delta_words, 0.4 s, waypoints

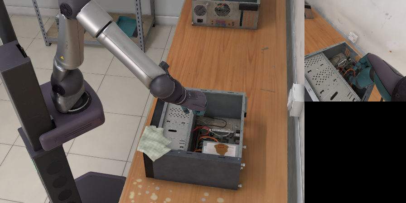R 77 989 980, -4 97 24, 98 0 19, 12, tips 15 28 125, 15 66 126, 6 43 75, -10 40 66, -21 39 60. Camera 1252, -5 69 72, 100 7 0

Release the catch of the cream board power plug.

R right 39 down 42 away 15 tipnear 15 ccw 9 tipleft 9t500500500i500501500m500500500r500500500l501500499
